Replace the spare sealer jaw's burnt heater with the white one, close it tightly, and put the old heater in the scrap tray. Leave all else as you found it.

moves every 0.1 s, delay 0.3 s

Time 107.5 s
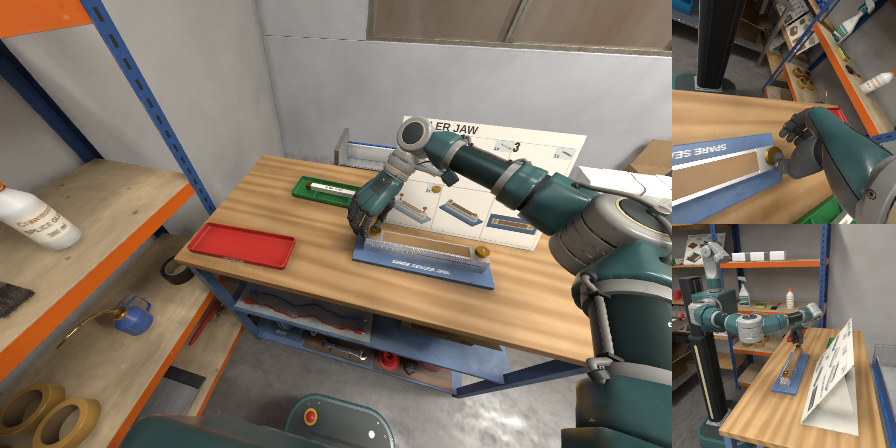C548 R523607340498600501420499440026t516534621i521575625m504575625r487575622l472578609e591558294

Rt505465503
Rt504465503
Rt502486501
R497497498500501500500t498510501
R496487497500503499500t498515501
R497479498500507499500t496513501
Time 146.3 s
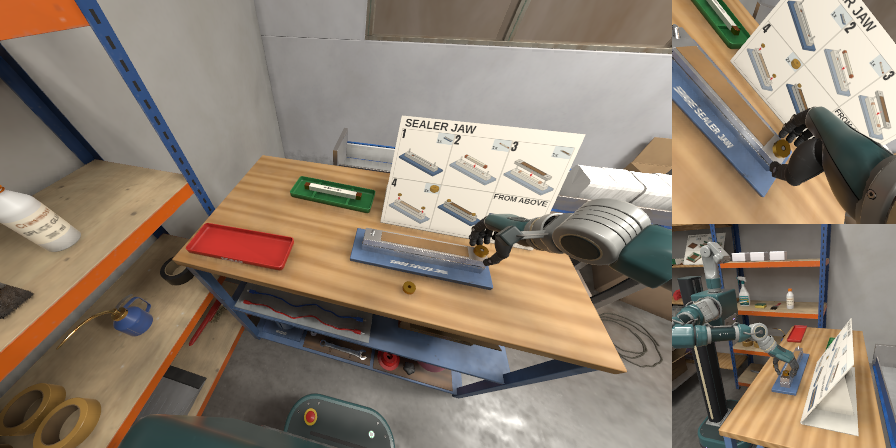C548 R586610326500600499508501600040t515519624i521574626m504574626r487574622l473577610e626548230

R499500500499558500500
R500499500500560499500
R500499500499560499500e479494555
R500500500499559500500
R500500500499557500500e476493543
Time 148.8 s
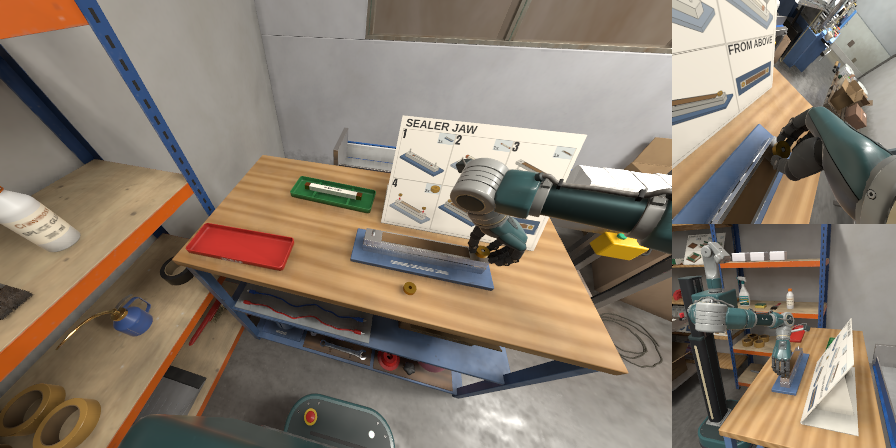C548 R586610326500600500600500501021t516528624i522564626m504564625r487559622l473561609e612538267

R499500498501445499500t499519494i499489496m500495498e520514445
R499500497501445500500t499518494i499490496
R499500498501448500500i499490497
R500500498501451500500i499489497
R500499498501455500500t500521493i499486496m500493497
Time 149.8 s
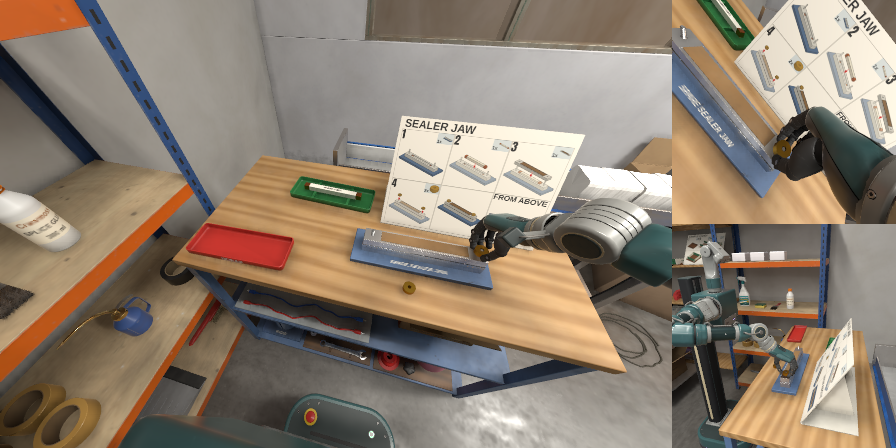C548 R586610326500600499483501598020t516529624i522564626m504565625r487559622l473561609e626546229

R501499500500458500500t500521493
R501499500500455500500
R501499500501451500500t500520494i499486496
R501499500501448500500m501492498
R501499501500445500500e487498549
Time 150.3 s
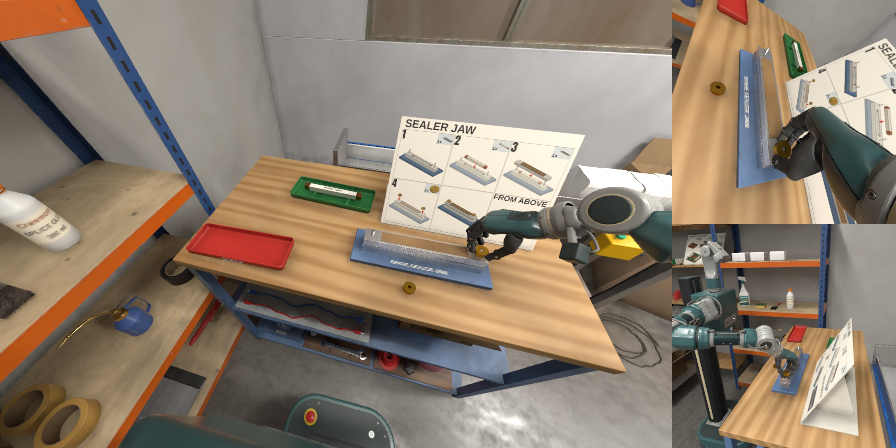C548 R586610326500600499424501565020t516529624i521565625m503565625r487559622l473560609e626548232

R500499501500444500500t499518494m501492497
R500499501500444499500t499516495i500488497
R500499501500445499500t499514496i500490497m501493497e479498547
R499499501500449499500t499513496
R499499501500456499500
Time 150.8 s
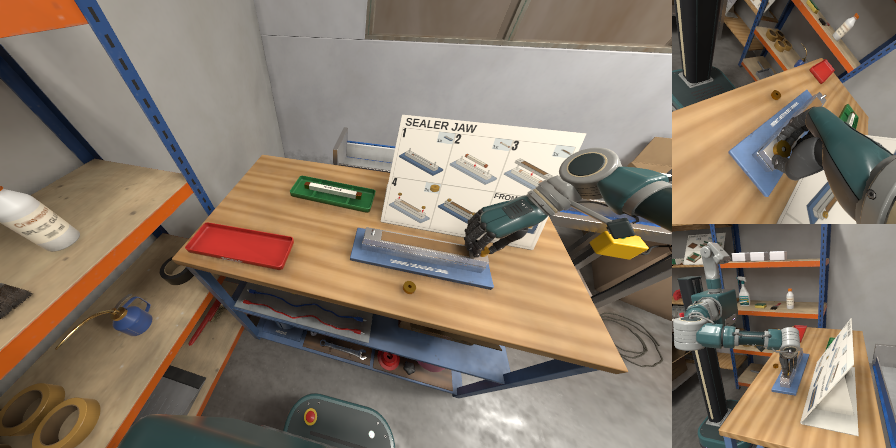C548 R586609325499600500402500480021t515529624i521565626m504565626r487559622l473560609e621547252

R499499500499469500500t499513496m500494498e486498523
R499499500499484500500t500515496i499489497m500493498
Rt501519494i499488496
Rt501520494m500492497
Rt501519494
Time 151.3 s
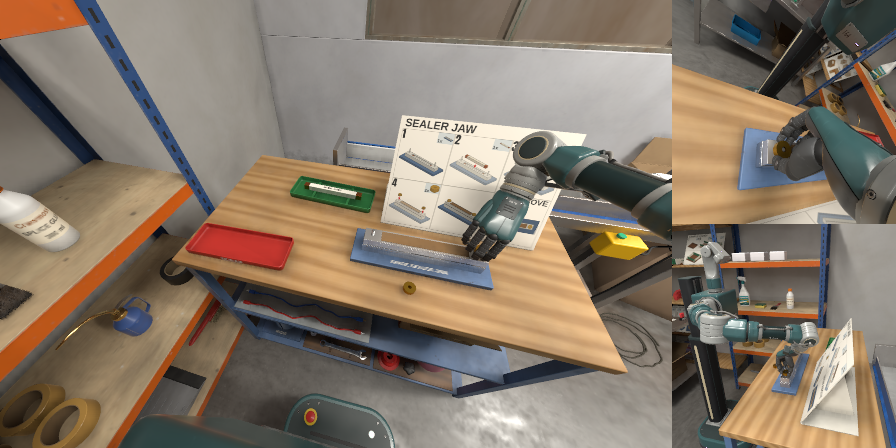C548 R587610326499600500440499420021t514529624i522564626m504565625r487559622l473560609e612547269

Rt501514496i499491497m500494498
R498499500501501499500t500505499i500497499m500498499
R498499500501502499500t500499500i500501500m500501500r500501500l500501500
R498499499500507500500t500498500i500501500m500501500r500502500l500502500
R499499499500515500500t500498500i500502500m500502500r500503500l500503500
R499499499500532500500t500498500i500502500m500503500r500503500l500503500
R499499498500548500500t500495500i500506500m500505500r500507500l500507500e518501468
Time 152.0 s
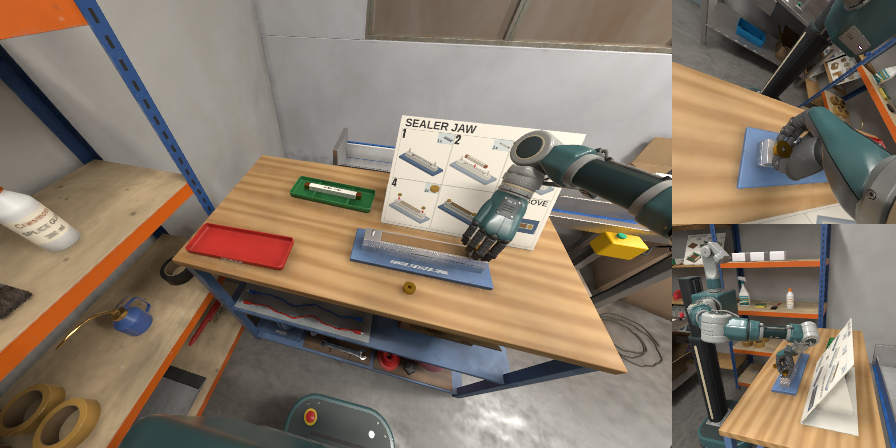C548 R586610326500600500440500420023t515528624i522565626m504566626r487559622l473560609e612546270

R499500498500557501500t500493500i499508500m500506500r500512500l500512500
R498500498501559501500r500511500l500511500
R498499498501560500500t500497500i499503500e519503447
R498499499501559500500l500503500
R497499499501556501500i500499500
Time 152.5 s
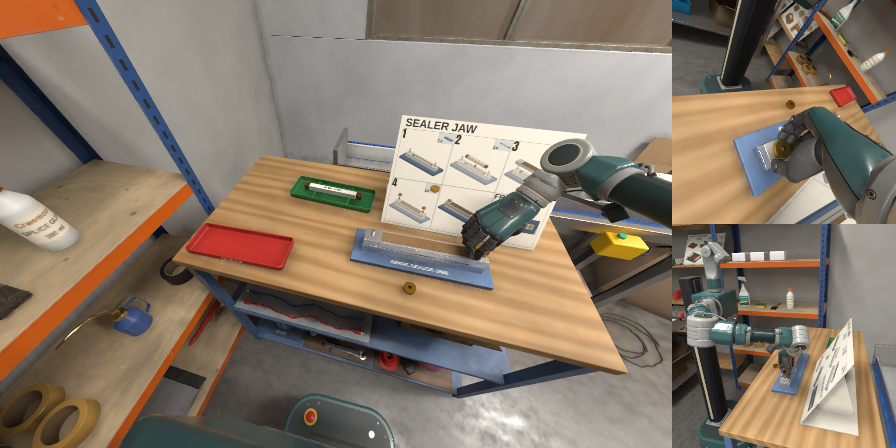C548 R586610326500600500405500468034t515523624i522572626m504572626r487567622l472569609e618547258

R497500499501552501500e507502459
R498499499501548500500
R498499500500543500500
R498500500500540501500
R498500500500540500500
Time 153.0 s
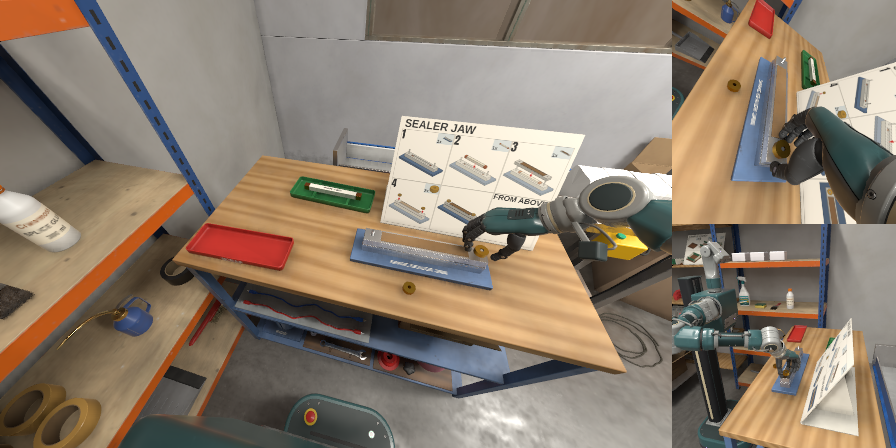C548 R586610326500600499421501561040t514519624i521574626m504574626r487574622l472576609e625549235

R498499499501540500500
R498498500501540500500
R498499500500542500500
R499500501500546500500
R499499501500550500500
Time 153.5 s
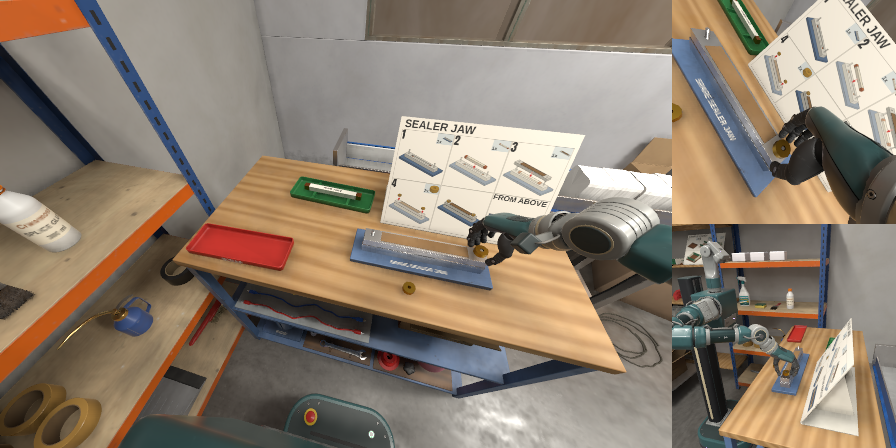C548 R586610326500600499481501598040t514519624i521574626m504574626r487574622l472576609e626549228

R500499501500554500500
R499499500500558500500
R500500500499560499500e482490557
R500500500499560499500
R500499500498560499500e476494551
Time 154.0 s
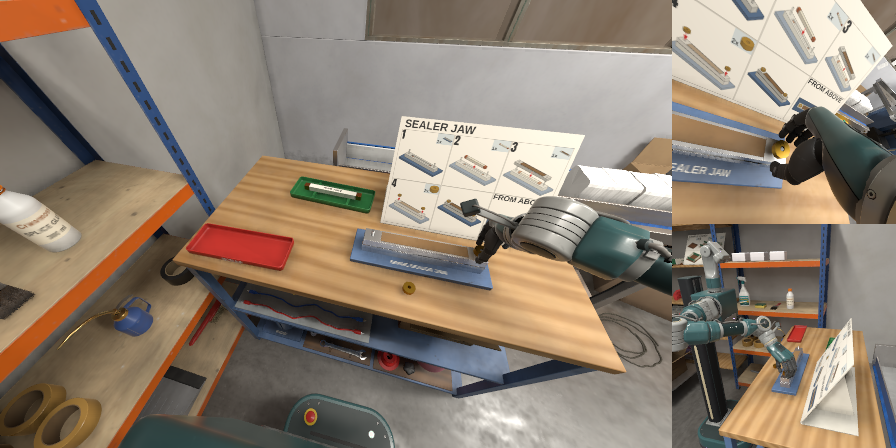C548 R586610326499600500558501581040t514519624i521574626m504574626r487574622l472576609e624547241

R499500499498557500500e476490543
R499499499499548500500e478483532
R499499499499536500500e482483522
R499498498499520500500
hold
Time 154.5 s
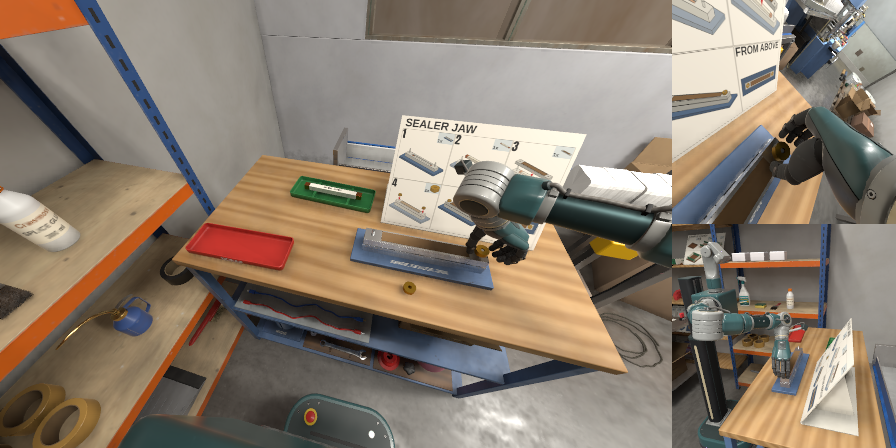C548 R586610326500600501600500493040t514519624i521574626m504574626r487574622l472576609e613542266

R499499499500501500500
hold
Rt501502500i500498500m500498500r500498500l500498500
Rt501507500i500492500m500492500r500493500l500494500
Rt500511500i500494500m500489500r500489500
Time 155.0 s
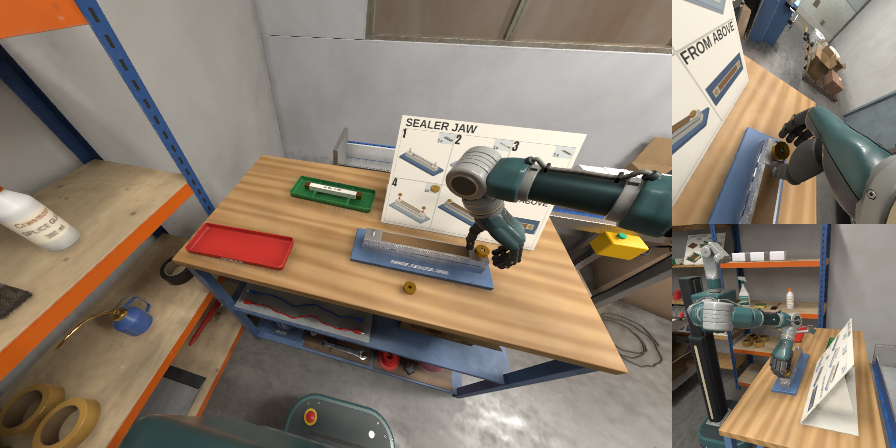C548 R586609326500600500592500460040t514519624i521574626m504574626r487574622l472576609e609538272

R499500499500499500500t500505500i500493500m500494500r500495500l500494500
R499500499500498500500t500500499i500498499m500499499r500494500l500494500
R499500499500497500500t501506498i500495499m500500499r500496500l500493500
R499499499500496500500t501516495i500492497m501497498
R499499499500493500500t501516496
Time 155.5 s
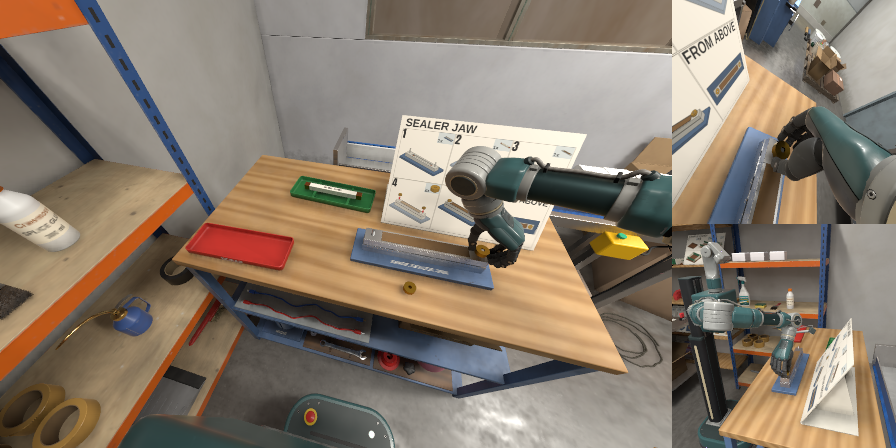C548 R586610326500600500592500461025t515526625i521567626m504565626r487565622l472569609e609538272

R499499499500488500500t500509498i500495499m500498500
R499499499500479500500t500511498i499494499m500498500
R499499499500470499500t501514496i499492498m500497499e509494484
R499499499500460499500t501515496
R499499499500452500500t501518495i500490497
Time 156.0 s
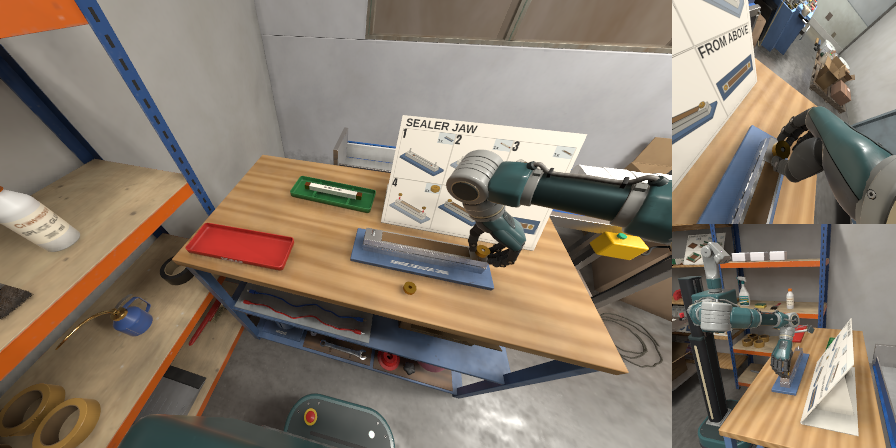C548 R586610326499600500597501474023t516527624i521565625m504565625r487561622l472563609e610538270

R499499498501447500500t501520494i500489497m500496499e523504454
R499499498501445500500t501521493i500488496m500496498
R498499498501444500500
R498499498500444500500t501522493i499485496m500493498r500498500l500498500
R499499498501446500500
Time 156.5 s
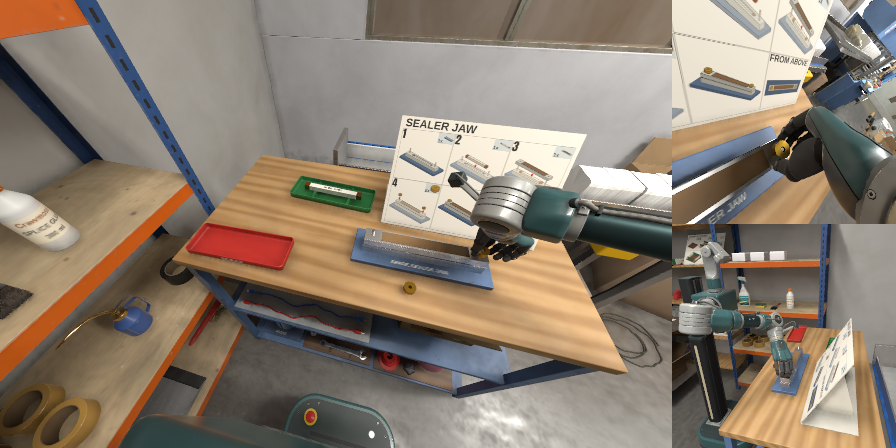C548 R586610326500600500587500549021t516528624i521565625m504564625r487561622l472563609e618537257

R499499499501449500500
R499499499501453500500
R499500499500457500500
R499500499500459500500
R499499499501460501500t500520494i500484495
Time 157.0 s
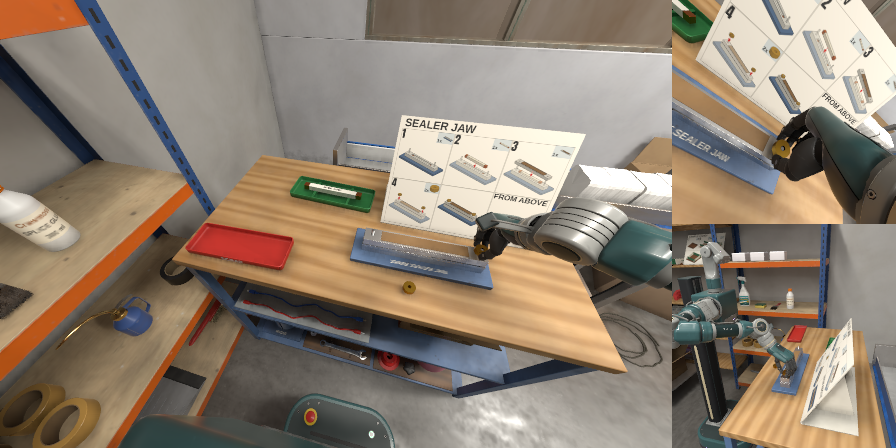C548 R586609326500600499514501599020t516529624i521566626m503564625r487559622l472561609e625545233

R499499499501461501500
R499499499500460500500t500519494m501494498
R499500499500457499500
R500499499500454500500
R500499499500451500500t500518494i498486496
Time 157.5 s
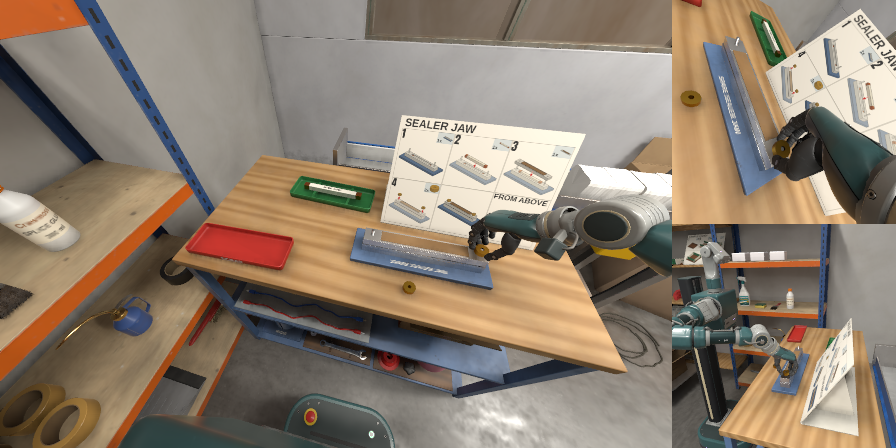C548 R586609326500600500447500585021t515529624i522566626m503564625r487559622l472561609e626548228

R500499499500448500500e492499541
R500499499501446499500
R500499499500445499500e484497550
R500499500500445499500t501518495
R500499500500444499500t502517495e478496548
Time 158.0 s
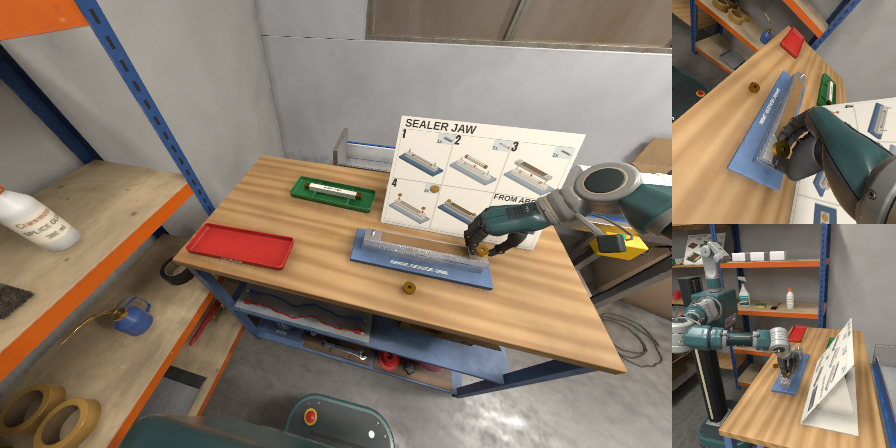C548 R586610325500600500402500518021t515529624i521566626m504565625r487559622l472561609e624549243

R500499500500449499500
R500499500500456499500i500487496m501494498
R500499499500470499500
R500499499500485499500t501514496i500488496m501495498
Rt501511497i499490497m500496498
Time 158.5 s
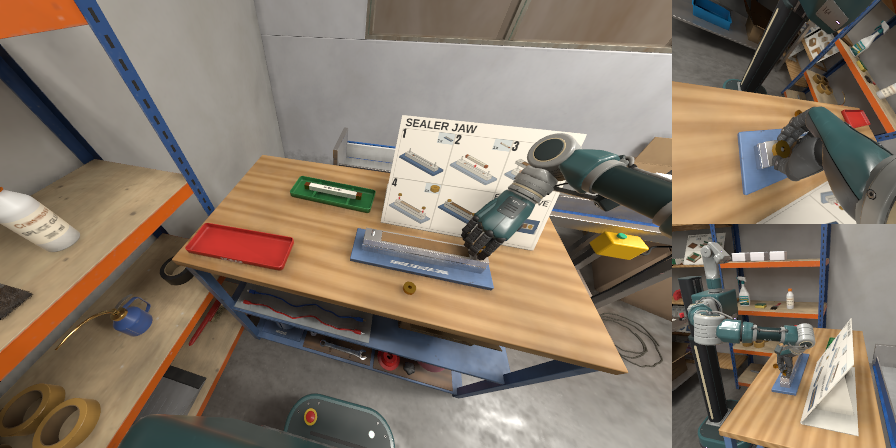C548 R586609326499600500426500432021t515529624i521565626m504564625r487559622l472561609e615546265

Rt501513496m500495498
Rt502516495i499488496
Rt502514496i500490497
Rt501505499i500497499m500498499
R500499499500503500500t500499500i500501500m500501500r500501500l500501500
R500499499500508500500t500498500i500501500m500502500r500502500l500502500
R499499499500516500500t500498500i500502500m500502500r500503500l500503500e505500492
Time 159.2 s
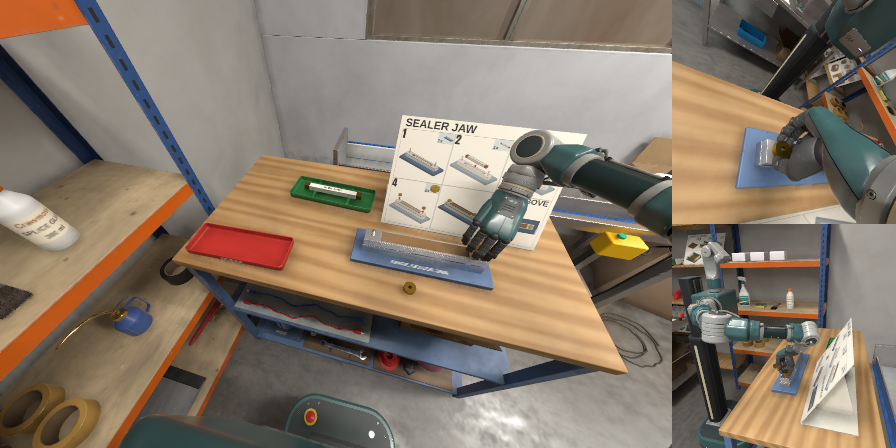C548 R586609326499600500442500419021t514528624i521565626m504565625r487559622l472561609e612547270

R499500498500532499500t500497500i500502500m500502500r500503500l500503500
R498500499501548499500t501495500i500505500m500505500r500507500l500507500e518500467
R499500498501557500500t501494500i500506500m500507500r500512500l500512500
R498498498501560501500r500511500
R497499499500560501500m501503500e518502449
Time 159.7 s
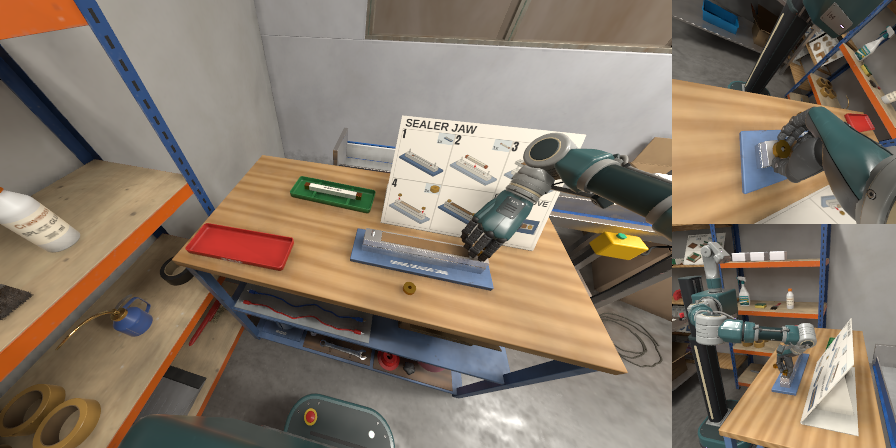C548 R587610325500600500419500441028t514525624i521569626m503568625r487563622l472564609e614547266

R497499499501559501500
R497499500501556501500
R497499499501553501500
R497499500501548500500e504499468
R497499500501543500500
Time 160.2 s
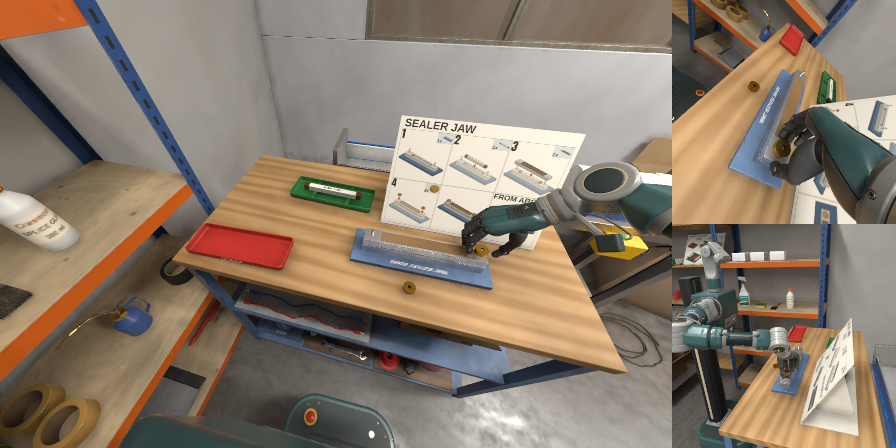C548 R586610325501600499407501538039t515520624i521574626m504574625r487575622l472576609e623547243

R497498500501540500500
R498499499500540501500
R498499499500540500500e501505496
R498499500500540500500
R499500501501542500500
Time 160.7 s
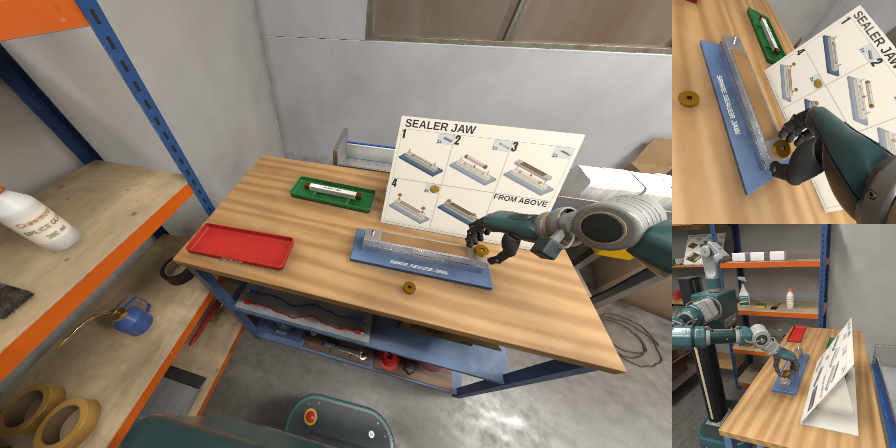C548 R586610326500600499461501592039t515520624i521574626m504574625r487575622l472576609e626548229

R499499501501546500500
R499499500500550500500
R499499501500554500500e491487546
R500500501500558500500
R500499501499560499500
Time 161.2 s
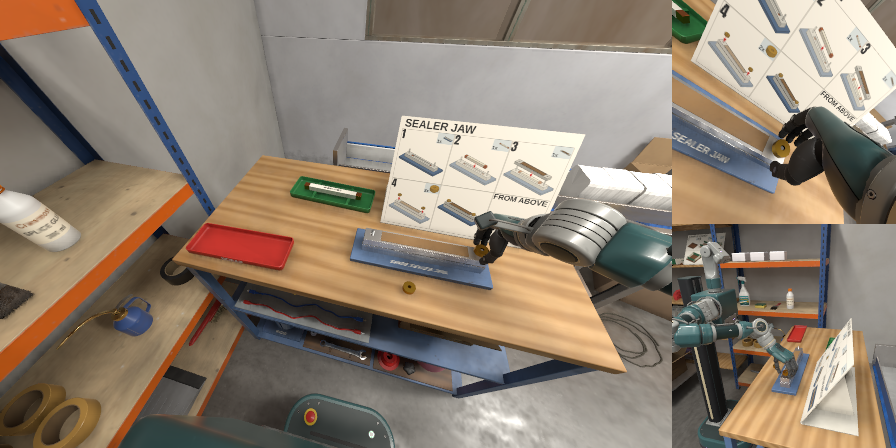C548 R586610326499600500534500594039t515520624i521574626m504574625r487575622l472576609e625548232

R500499500499560500500e478494556
R500499499499559500500e477494549
R500500499498557500500e476489542
R498500499498549500500e477485534
R498499499499537500500e481484524
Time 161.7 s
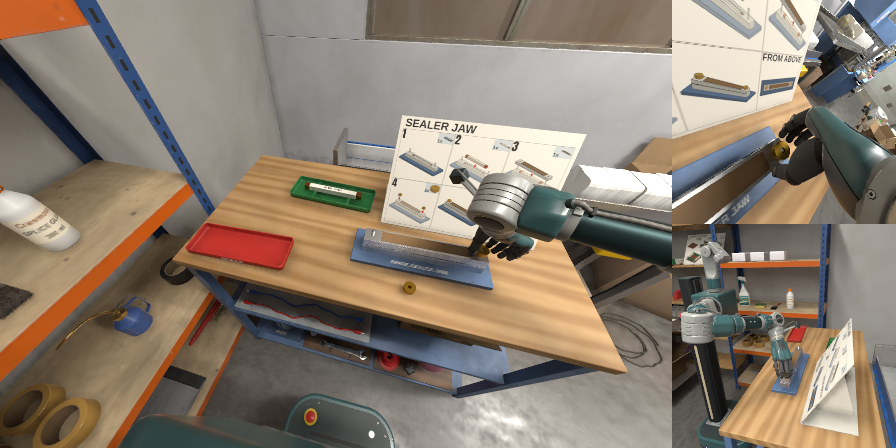C548 R586610326499600501597500523039t515520624i521574626m504574625r487575622l472576609e618544257

R499498499499520500500
hold
hold
hold
hold
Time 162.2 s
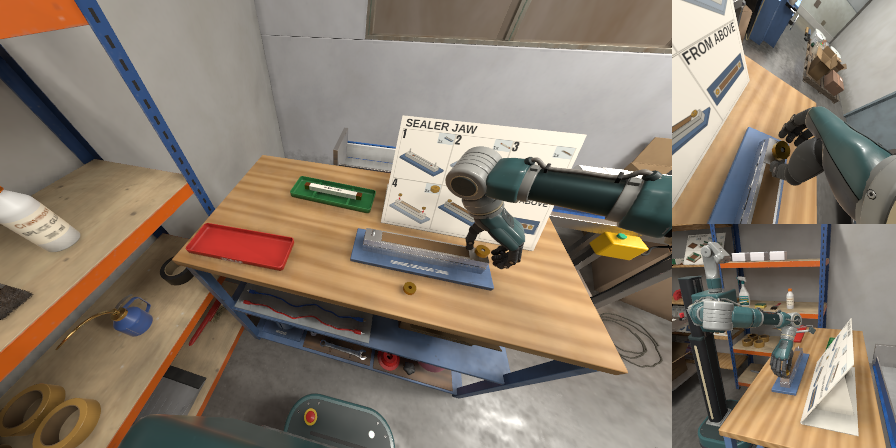C548 R586609326500600500592500460039t515520624i521574626m504574625r487575622l472576609e609538271

hold
Rt500504501i500495500m500496500r500496500l500495500
Rt500509501i500494500m500490500r500490500l500494500
R499500499500499500500t500511500i500493500m500489500r500489500
R499500499500498500500t500506500i500493500m500494500r500494500l500495500
R499499499500497500500t500503498i500497499m500500499r500495500l500493500
R499499499500495500500t501512496i499495498m500498498
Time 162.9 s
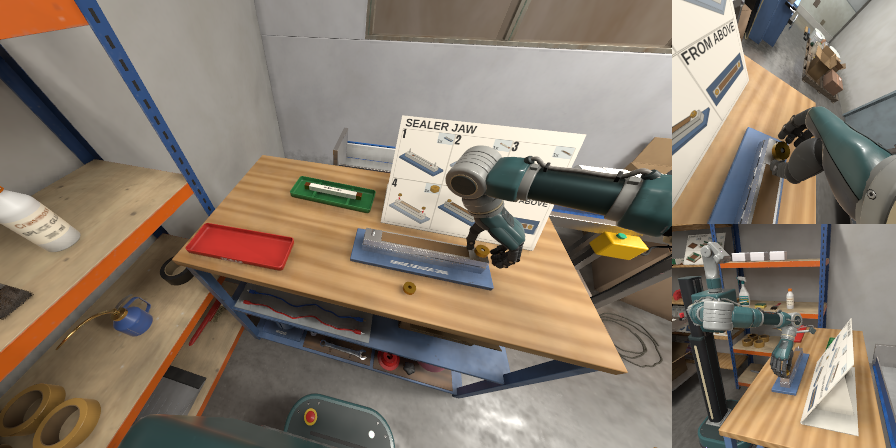C548 R586609326500600500592500461032t515523625i521570626m504570626r487571622l472572609e609538272

R499499499500491499500t502521493i499492497m500496498
R499499499501486499500t501518495i499493498e504496493
R499499498501477500500t501519495i500492498
R500499498500467500500t500520494i500491497m500495498
R500499498500457500500t500522493i500489497m500494498e516498471
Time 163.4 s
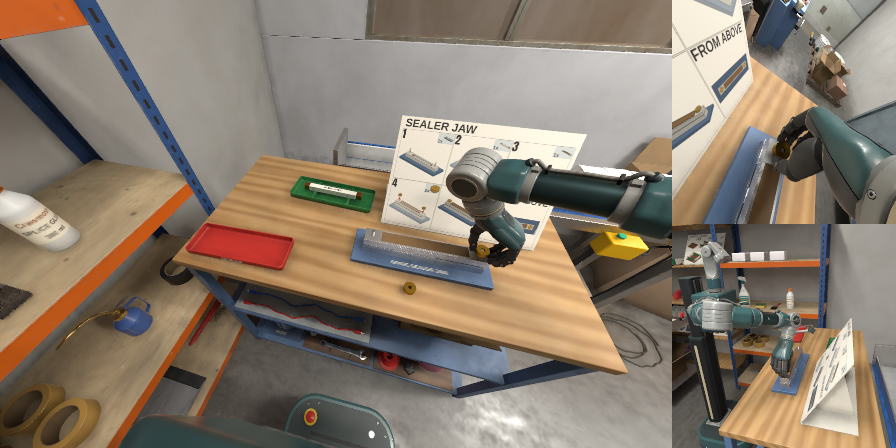C548 R586610326500600500595500468022t516528624i521565625m504566625r487562622l472564609e609537271

R499499498500449499500t499521493
R499499498500445500500
R499499498500444500500e523511447
R499499498501445500500t498521493e521520444
R499499498501445499500
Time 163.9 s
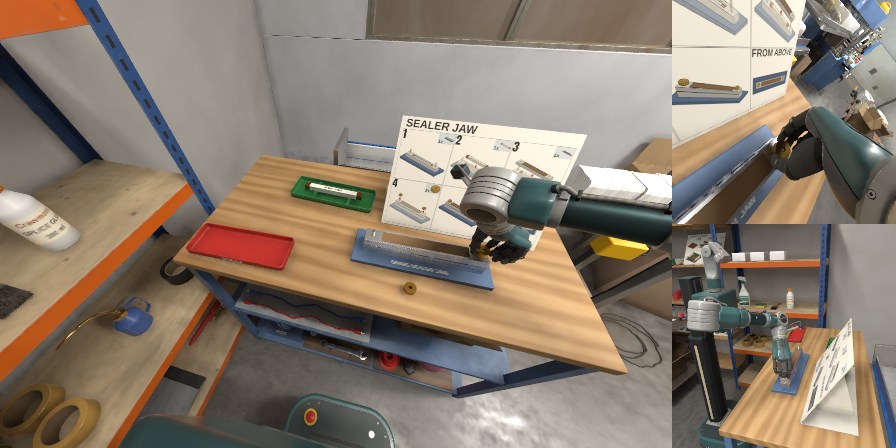C548 R586609326500600500596500528020t517530624i521565625m504565625r487561622l472564609e616536260

R500499498501447500500
R500499498501450500500
R500499498501454500500
R500499499501457500500t497519493m501492497
R500499499501459500500
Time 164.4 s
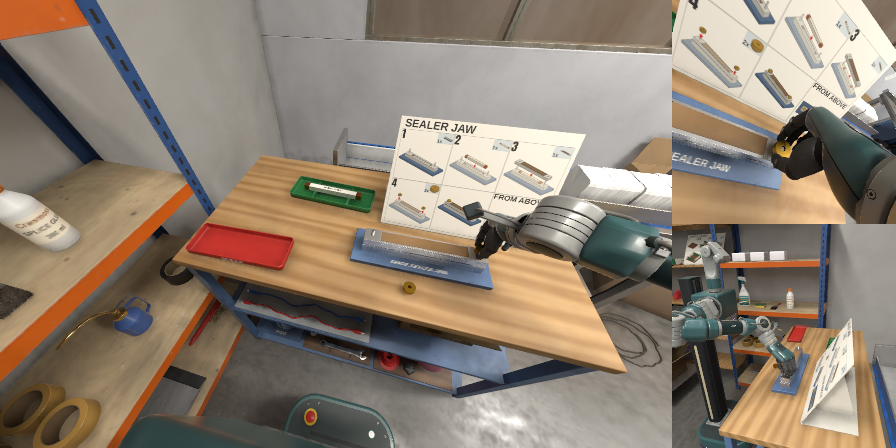C548 R586609326500600499534501594020t517530624i522565625m504566625r487561622l472564609e625544235

R501499500501460500500
R501499500501460500500
R500499500500460500500
R500499500500457500500
R501499500500453500500
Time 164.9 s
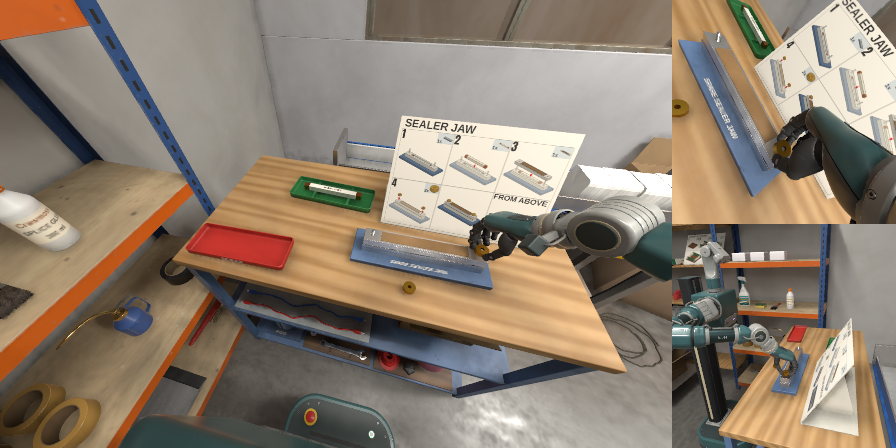C548 R586609326500600500461501592020t516531624i522565625m504567625r487561622l472564609e626548228

R501499500500449500500e493497539
R500499500500447500500
R500498500500445500500
R500499501500444500500e483497551
R499499501500444500500
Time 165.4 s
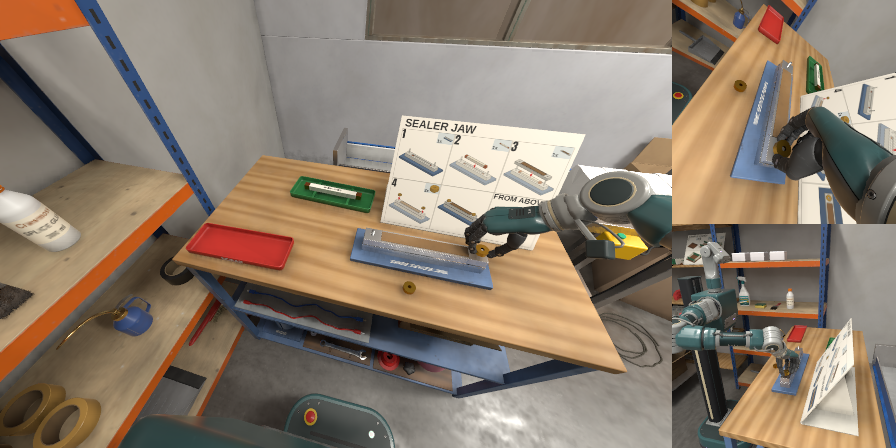C548 R586609325500600500405501531020t515531624i522565625m504567625r487561622l472564609e623547244

R499498501500445500500
R499499500500451500500e480499538
R498498500499459499500
R498498500499474499500
hold
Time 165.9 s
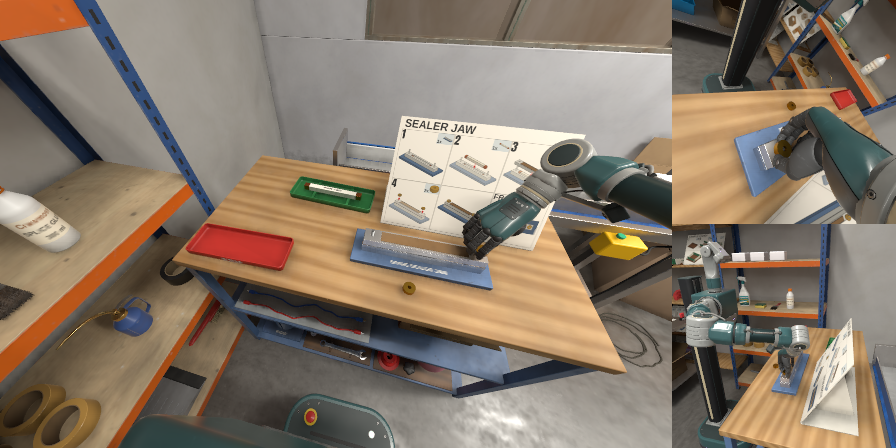C548 R587610325500600501415500448020t514531624i522565625m504568625r487561622l472564609e616547262

R498499499500497500500
Rt501514496i499492498m500492497
R498499499t501512497i499493498
R498496499t502514496
R498490499t501510497i499494498m501493497
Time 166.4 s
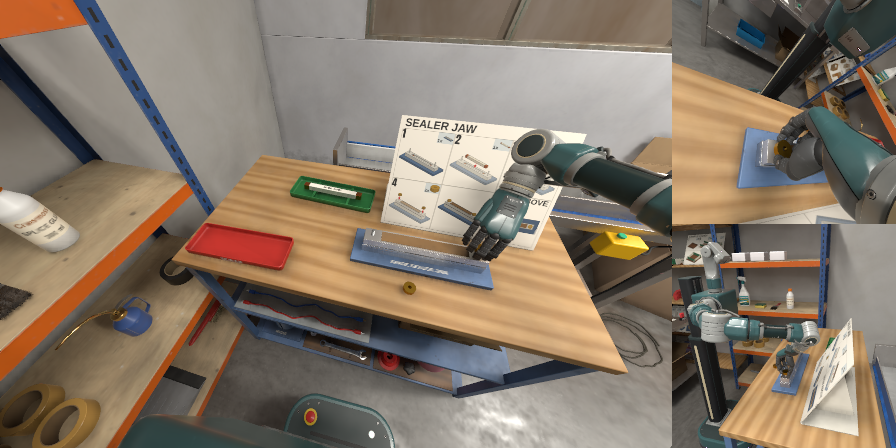C548 R587609326500600500441500419020t513531624i522565625m504567625r487561622l472564609e611546270

R500483499500502500500i499495498m501494498
R505478497500507500500t500509497
R514480495500515500500i500496499e508494485
R525490492501527500500t500509498m500495498e514496475
R534499490501537500500t500511497i500495499
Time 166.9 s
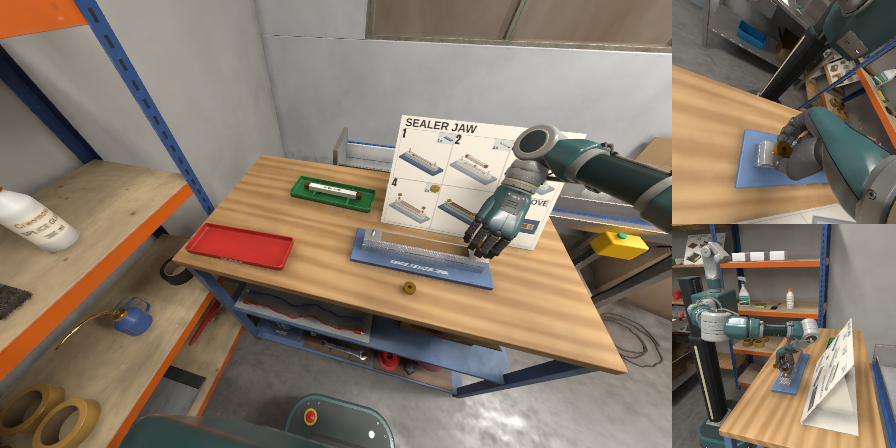C548 R587606325500600500441500419021t514529624i521565625m504566625r487561622l472564609e612545269

R538504489500541500500t501513497i499494499m500494498
R538507489500541500500t501514496i499493498
R536513490500540500500
R531521491500535500500t501515496i500492497m500492497r500499500l500499500e511511469
R521532494500523500500i500492498e506511483
